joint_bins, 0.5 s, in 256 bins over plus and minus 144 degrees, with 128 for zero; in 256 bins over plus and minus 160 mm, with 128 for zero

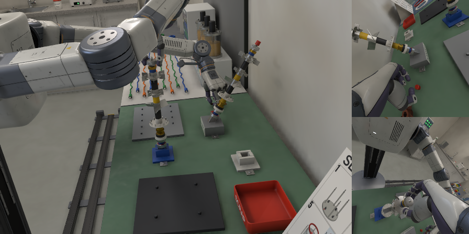R joints 96 17 -77 77 128 -94 -70, 476 17 324, 0 1 -100, -74 67 0, 32, tips 15 23 124, 24 70 125, 6 70 126, -9 40 66, -21 39 59. L joints 74 33 -87 37 124 -64 -78, 689 282 42, 0 0 -100, -34 94 0, 9, tips 17 -30 107, 18 -64 108, 7 -43 74, -10 -40 66, -21 -39 59. Torso joints 654. Camera 491 -976 612, 3 90 -43, 99 -8 -9

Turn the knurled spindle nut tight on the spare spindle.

128 124 128 124 129 121 118 26 129 133 127 128 125 127 128 123 127 128 128 127 128 128 128 128 128 128 128 128 128 128 24 128 128 128 128 128 128 128 128 128 128 128 128 128 128 128 128
